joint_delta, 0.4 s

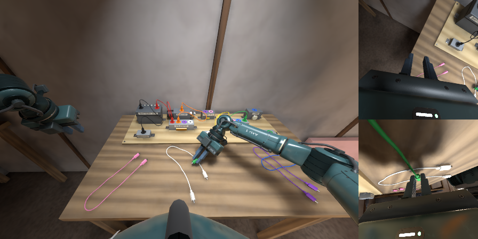R joints 61 35 -74 79 -69 79 -88, 436 -82 29, -38 58 -72, -83 -56 0, 13. L joints 98 82 -88 121 -104 83 -126, 438 382 210, 41 11 -90, 26 -97 0, 26. Torso joints 390. Base. Head 0 38. Camera 116 0 511, 79 0 -62, 0 -100 0

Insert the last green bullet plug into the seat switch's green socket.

R609542490562445599526487 B500500500
